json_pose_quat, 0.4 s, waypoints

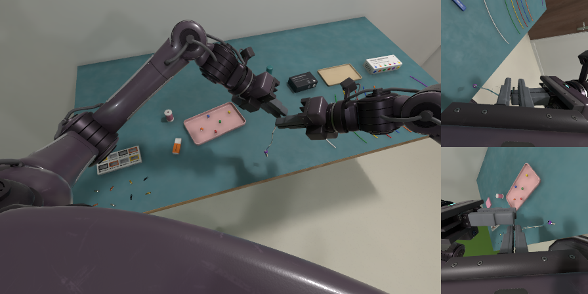R 497 -22 1019, 13 77 -63, 16 -64 -75, 3. L 527 -10 1025, 13 -77 -63, -16 -64 75, 13. Camera 121 21 1475, 49 16 -86, 31 -95 0
{"right": {"position": [0.497, -0.022, 1.019], "rotation": [0.421, -0.901, -0.045, -0.094], "gripper": 0.003}, "left": {"position": [0.527, -0.010, 1.025], "rotation": [0.421, 0.901, -0.045, 0.093], "gripper": 0.013}}

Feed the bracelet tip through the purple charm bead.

{"right": {"position": [0.497, -0.021, 1.019], "rotation": [0.421, -0.901, -0.046, -0.095], "gripper": 0.000}, "left": {"position": [0.531, -0.006, 1.030], "gripper": 0.019}}
